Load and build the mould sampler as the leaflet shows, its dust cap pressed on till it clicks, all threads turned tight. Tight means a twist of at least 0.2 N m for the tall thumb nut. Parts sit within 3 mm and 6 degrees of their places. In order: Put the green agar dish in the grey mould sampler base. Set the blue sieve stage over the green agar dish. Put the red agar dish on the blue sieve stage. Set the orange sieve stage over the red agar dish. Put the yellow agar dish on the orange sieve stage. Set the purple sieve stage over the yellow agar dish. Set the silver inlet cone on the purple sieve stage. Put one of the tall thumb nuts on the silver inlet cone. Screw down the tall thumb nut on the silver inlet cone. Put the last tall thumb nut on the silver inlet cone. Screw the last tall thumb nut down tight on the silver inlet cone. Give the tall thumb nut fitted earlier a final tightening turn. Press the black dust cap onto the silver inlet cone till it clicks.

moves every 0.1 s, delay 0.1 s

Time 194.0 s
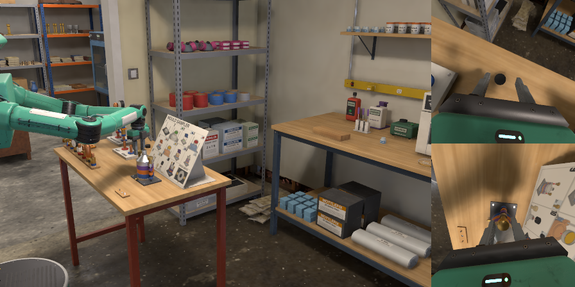C518 R403671733499600500553500585036e367616646 L396688847535584542577500437058e283637828

R500499499501444500500
R499499499500444500500
R499499499500444500500
R499499499501444501500
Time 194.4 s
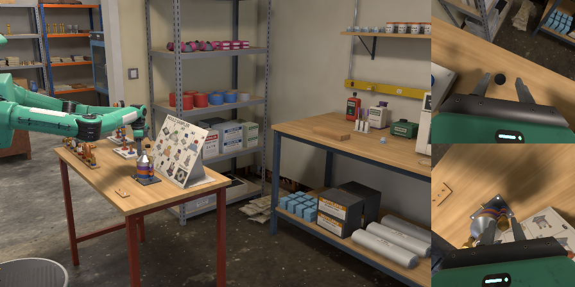C518 R403671733500600500474500597036e367614646 L396688847535584542577500437058e283637828

R499499499501444501500
R499499499501456500500
R499499499500478500500
hold
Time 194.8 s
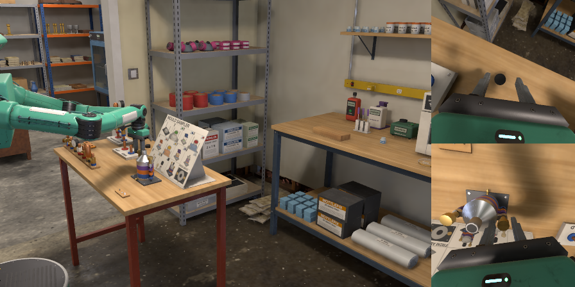C518 R403671733499600500418500557036e368612646 L396688847535584542577500437058e283637828

hold
R499499499500501500465
hold
hold
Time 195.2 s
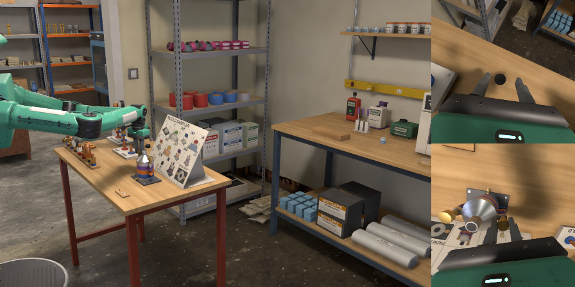C518 R403671733499600500418499557025e368612646 L396688847535584542577500437058e283637828

hold
R500499499500504499500
R500499499500522499500
R500499499499541499500
R500499499499552499500
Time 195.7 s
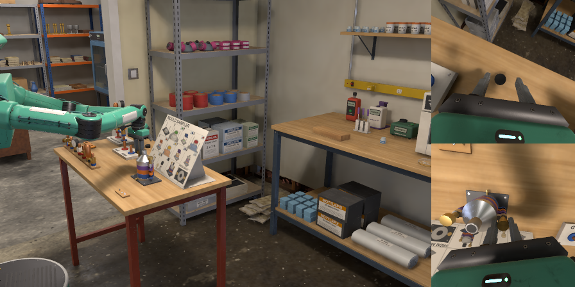C518 R403671733499600500432499573025e368613646 L396688847535584542577500437058e283637828

R500499499499554499500
R500499499499555499500
R500499499499555499500
R500499499498555499500
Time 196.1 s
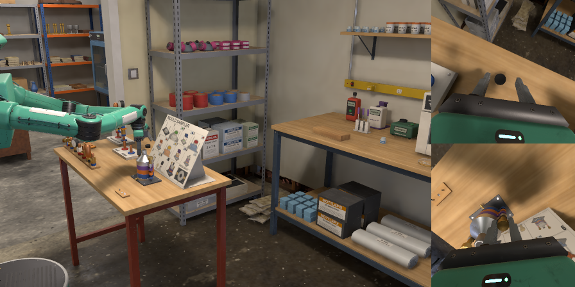C518 R403671733499600501503499600025e367614646 L396688847535584542577500436058e283637828

R500499498498554499500e498508504
R500499498498554499500
R500499498498554500500
R500499499499555500500
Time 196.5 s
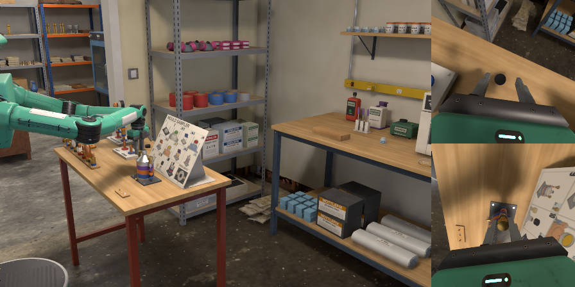C518 R403671733500600500573500569025e367617646 L396688847535584542577500437058e283637828

R500499499499555500500
R500499498498554500500
R499499498498554500500
R499499498499555500500
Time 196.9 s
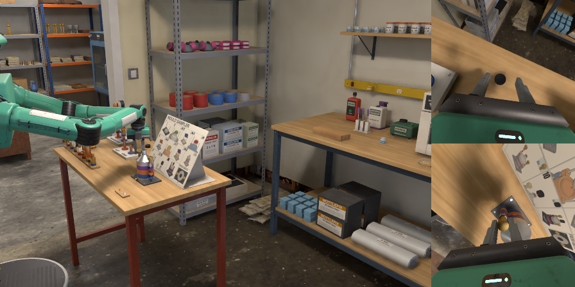C518 R403671733500600500600500506025e366619646 L396688847535584542577500437058e283637828

R499499499499555500500
R499499499499554500500
R499499499499553499500
R499499499499554499500e497510506
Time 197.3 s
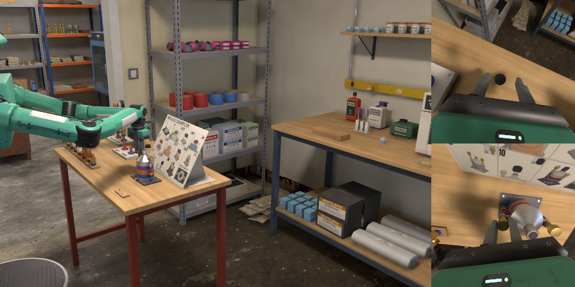C518 R403671733499600500574501433025e366621647 L396688847535584542577500436058e283637828

R499499499499555500500
R499499499499555500500
R499499499499554500500
R499499499499555499500
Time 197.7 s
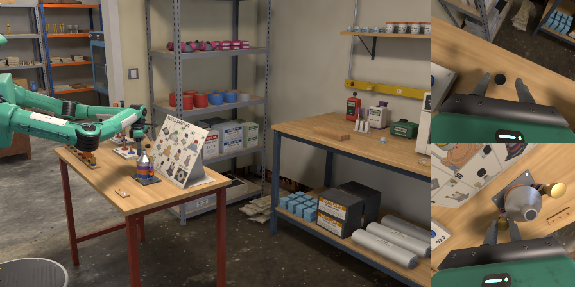C518 R403671733499600500505500400025e365625648 L396688847535584542577500437058e283637828

R499500499499555499500
R499500499499555500500
R499500499499552500500
R499500499499533500500
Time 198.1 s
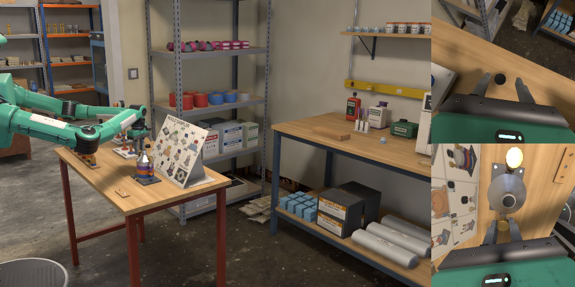C518 R403671733500600500433500425025e364628648 L396688847535584542577500436058e283637828

R499500499500513500500
hold
hold
R499500499500501500516
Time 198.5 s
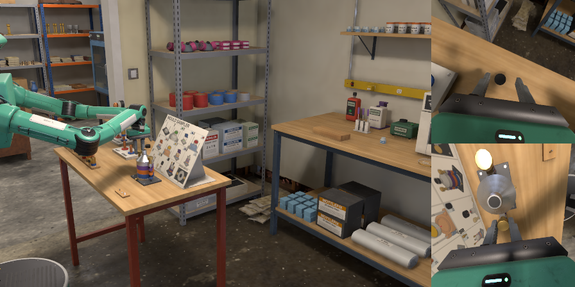C518 R403671733500600500415500447025e363629649 L396688847535584542577500437058e283637828

hold
hold
hold
R499497500
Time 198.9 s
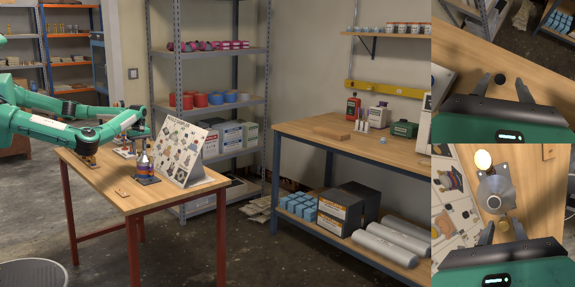C518 R403671733499600500414500448041e363629649 L396688847535584542577500436058e283637828

R499493500500498500500
R499488499500495500500
R500481497500490500500
R502476495500486500500
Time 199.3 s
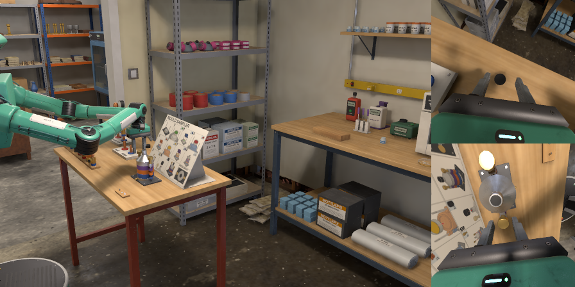C518 R403668733499600500417500444041e364628649 L396688847535584542577500436058e283637828

R505477491500483500500
R508485486500482500500
R512492481500482500500
R514497478500482500500
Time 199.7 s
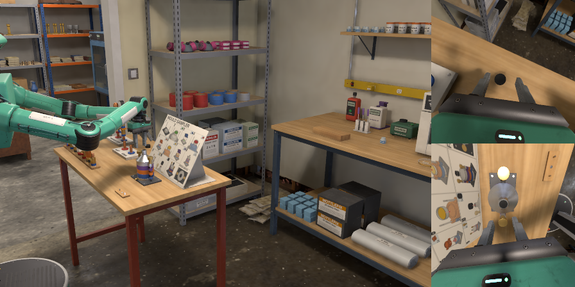C518 R406660729500600500434499425041e365623647 L396688847535584542577500437058e283637828

R516499476500481500500
R516499476501481500500
R515498477501481500500
R514498478500481500500
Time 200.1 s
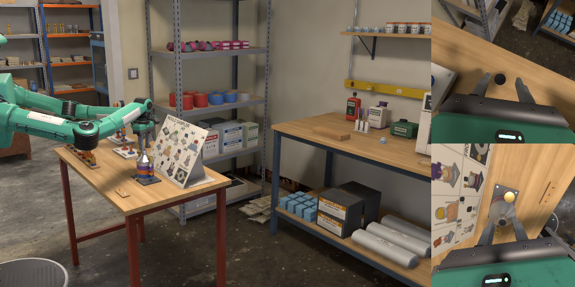C518 R414660718500600500460500408041e366620638 L396688847535584542577500436058e283637828

R513499479500483500500
R512500480500485500500
R509499485500488500500
R505499491500488500500
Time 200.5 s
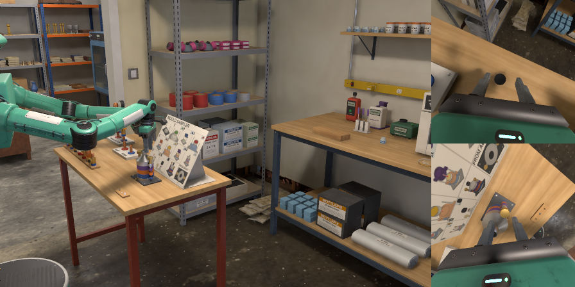C518 R419660710500600499480499402041e366618635 L396688847535584542577500437058e283637828

R501499496500474500500
R500499498501456500500
R499498499501446500500
R499499499500443500500
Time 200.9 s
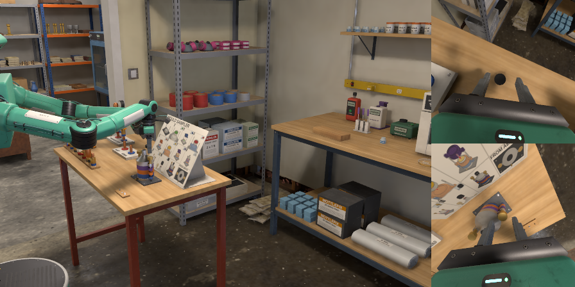C518 R420660709500600500536500407041e366616633 L396688847535584542577500437058e283637828

R499499500500443501500
R499499500501443501500
R499498500501444500500
R498499499501444500500
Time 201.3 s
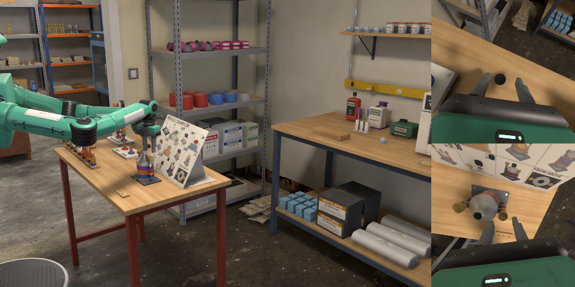C518 R420660709500600499589500455041e367614633 L396688847535584542577500437058e283637828

R498499499501443501500
R499499499501443501500
R499499500501443500500
R499499500501443500500
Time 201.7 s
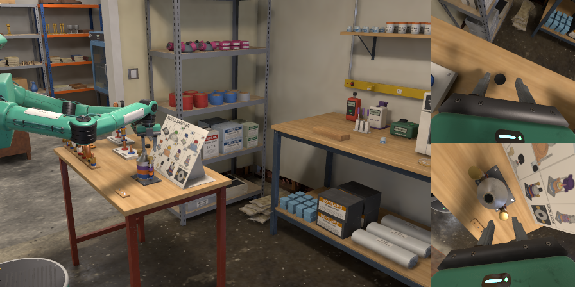C518 R420660709500600500594500535041e367612632 L396688847535584542577500437058e283637828

R499499500500443500500
R499499499500444501500
R498499500501443501500
R499499500501447501500
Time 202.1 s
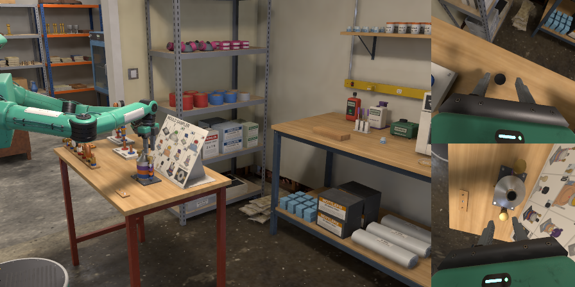C518 R420660709499600499538501593041e367610632 L396688847535584542577500437058e283637828

R499498499500466500500
hold
R499499499500498500500
hold
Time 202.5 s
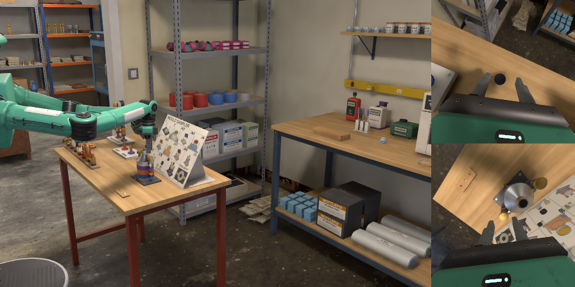C518 R420660709500600499498501600041e368609631 L396688847535584542577500437058e283637828

hold
hold
R498502500
R498505500
R499510500
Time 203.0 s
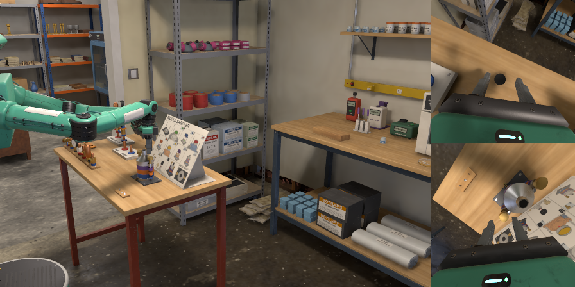C518 R420661709499600499498501600041e368609632 L396688847535584542577500437058e283637828

R500514500
R499517500
R499517500
R499513499
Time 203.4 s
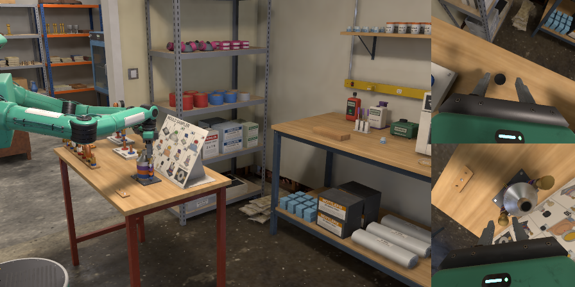C518 R420667709499600499498501600041e367612632 L396688847535584542577500437058e283637828

R499507500
hold
hold
R499499499500500500460
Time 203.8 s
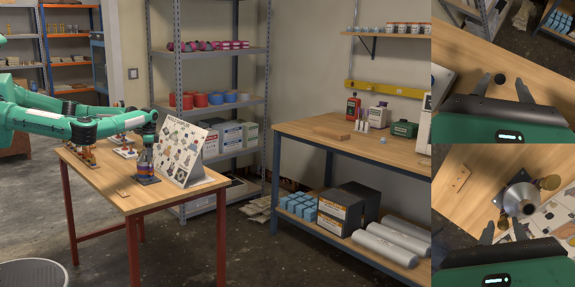C518 R420671709499600499498501600041e367613632 L396688847535584542577500436058e283637828

hold
hold
hold
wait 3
R499499499500523499500e499506503
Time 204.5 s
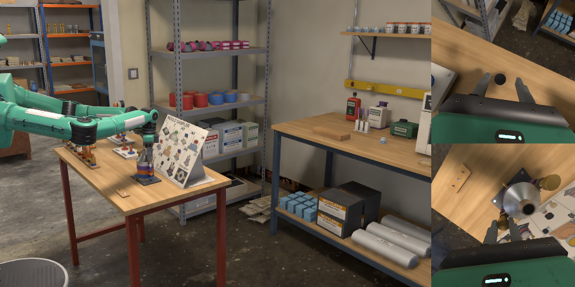C518 R420671709499600499498501600024e367613632 L396688847535584542577500437058e283637828

R499499499500545499500
R499499499499554499500
R499499499499555499500
R499499499499555499500
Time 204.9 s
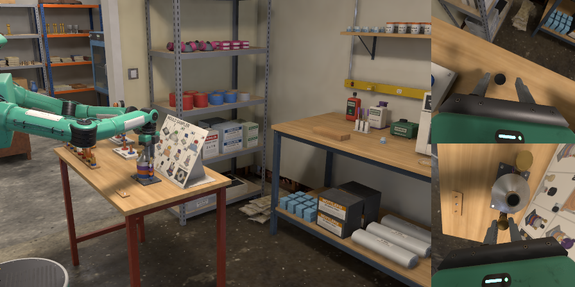C518 R420671709500600500555500583024e367615632 L396688847535584542577500437058e283637828

R499499499499555500500
R499499499499555500500
R499499499499555500500
R499499499499556500500
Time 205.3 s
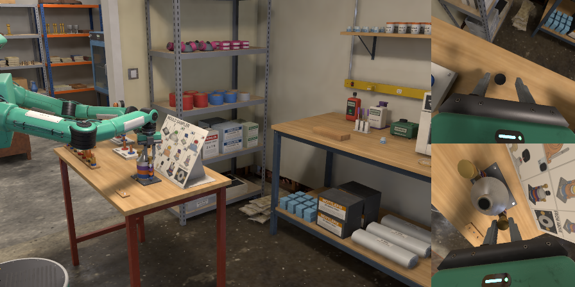C518 R420671709500600500598500518024e366617632 L396688847535584542577500437058e283637828

R499499499499556500500
R499499499499556500500
R499499499499555500500e499509507
R499499499499556499500
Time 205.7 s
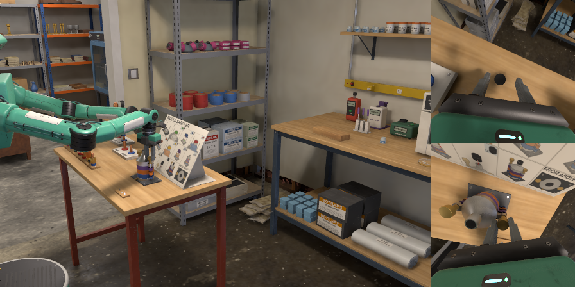C518 R420671709500600500581501442024e366619633 L396688847535584542577500437058e283637828

R499499499499556499500
R499499499499556499500
R499499499499556500500
R500499499499556500500
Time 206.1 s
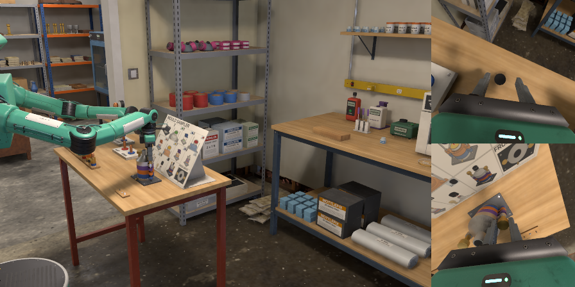C518 R420671709500600500516500401025e365623633 L396688847535584542577500437058e283637828

R500499499499556500500
R499499499499556499500
R498499499499553499500
R499500500499534500500
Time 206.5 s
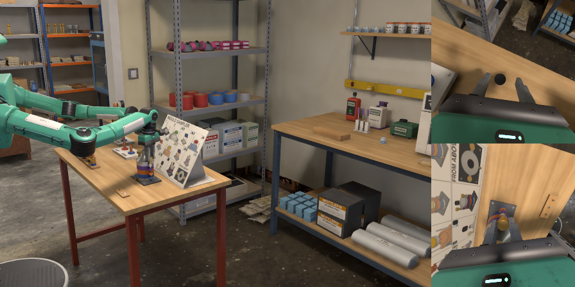C518 R420671709500600500440500420025e364625634 L396688847535584542577500437058e283637828

R499500500499514500500
hold
hold
R499500499500501500516
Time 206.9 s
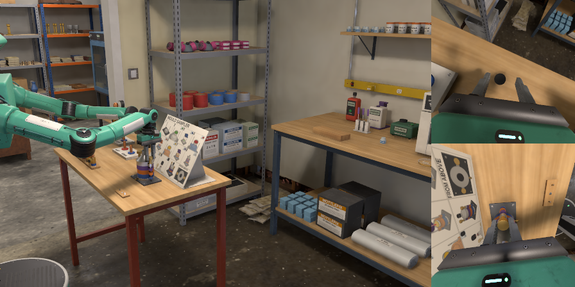C518 R420671709500600499425500434025e364626635 L396688847535584542577500436058e283637828

hold
hold
hold
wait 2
R499494500 L499503501500500500496
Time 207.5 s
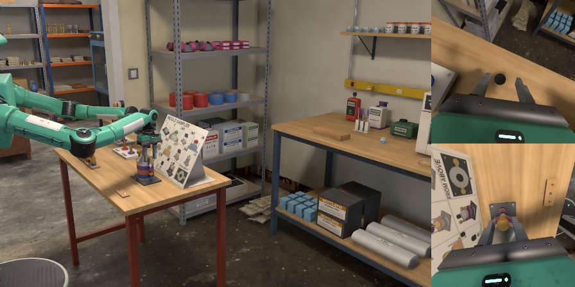C518 R420671709500600499425500434041e364626635 L396688847535584542577500437058e283637828

R499489499500499500500 L499508503500500500491
R498485496500496499500 L499515504
R498484491499493498500 L499519505
R498487486497489496500 L499520503
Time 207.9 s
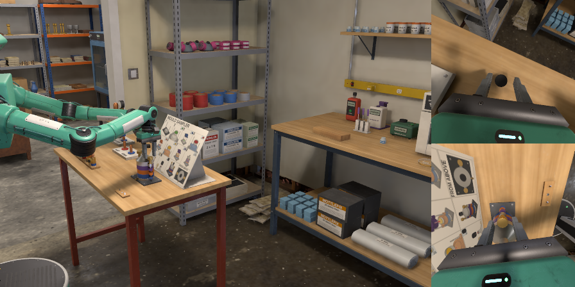C518 R420666707501600499428500430041e365624633 L396694849534584542577500437049e283639826

R498491483496486495500 L499517502
R497494480496484495500 L498512501
R497495480496483495500 L498506500500500500460
R497496480496483494500 L499502499500500500460
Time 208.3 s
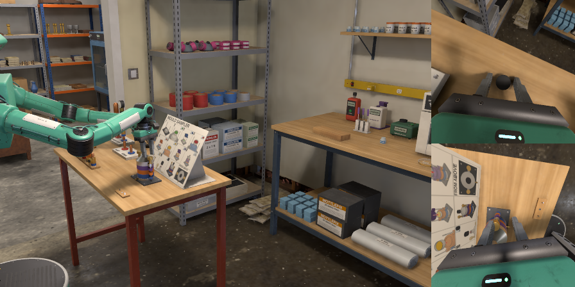C518 R419663701509599494443500418041e364622627 L396700850534584542577500437045e284641825

R498495480497483494503 L499500499500500500466
R498496481497483494500
R498496481497483494504
R497496482498483493500
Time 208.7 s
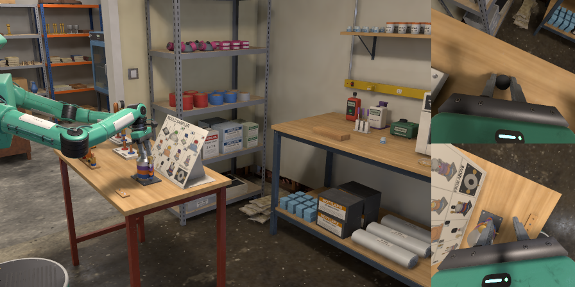C518 R419662693520598493466500406045e363620617 L396700850534584542577500437032e284641825

R497496481499482493500
R498496482500482493500
R498496482500483493503
R497495482500483493500
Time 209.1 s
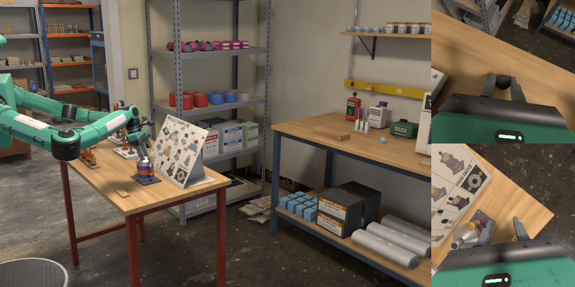C518 R418660685531595498491501400048e359619605 L396700850534584542577500437032e284641825

R497495483500483493500
R497495483501483493500
R497496483501483493500
R497495483502483493500
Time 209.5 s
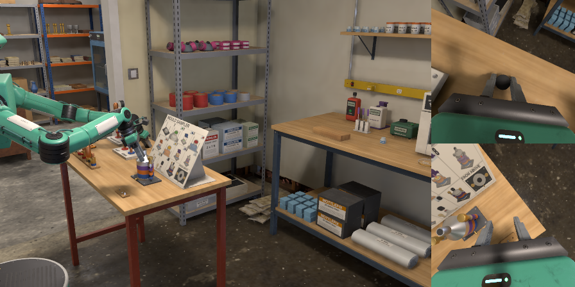C518 R418659677540591507516501401048e353617593 L396700850534584542577500437032e284641825

R497495484503483493500
R497495484503483494500
R496495484503483494503
R496495485503484494500
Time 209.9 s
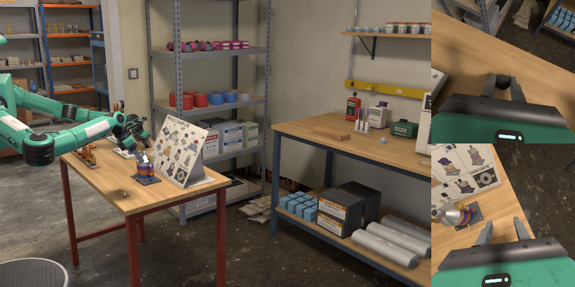C518 R417657670546586523543501410051e342614577 L396700850534584542577500437032e284641825

R496496487502486494500
R498496491502490496500
R498497495501493498500
R498498498501497499500
